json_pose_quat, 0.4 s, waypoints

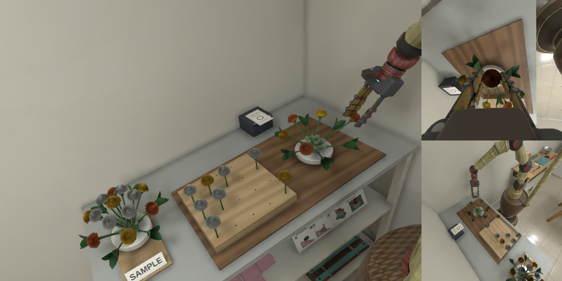R 543 -114 165, 21 39 -90, -98 5 -20, 43. Base. Camera -161 455 761, 81 -5 -59, -21 -96 -20
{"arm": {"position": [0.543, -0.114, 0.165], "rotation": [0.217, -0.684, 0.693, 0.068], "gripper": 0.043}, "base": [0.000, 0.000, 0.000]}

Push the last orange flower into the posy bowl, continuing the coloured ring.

{"arm": {"position": [0.545, -0.110, 0.163], "gripper": 0.034}}
